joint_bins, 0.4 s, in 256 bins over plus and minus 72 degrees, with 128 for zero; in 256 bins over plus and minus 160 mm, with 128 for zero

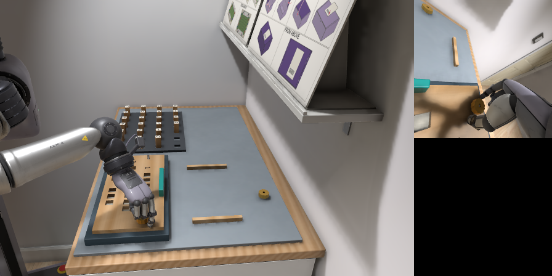R joints 105 109 74 133 -132 -91 89, 338 -424 53, 0 0 -100, 40 -92 0, 25, tips 11 13 105, 13 65 106, 6 36 57, -8 34 52. Torso joints 755. Base. Camera 250 -996 552, 34 82 -47, 93 -37 3

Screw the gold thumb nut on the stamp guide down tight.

128 129 128 128 128 129 126 62 129 134 128 128 124 128 128 128 130 128 128 129 128 128 128 128
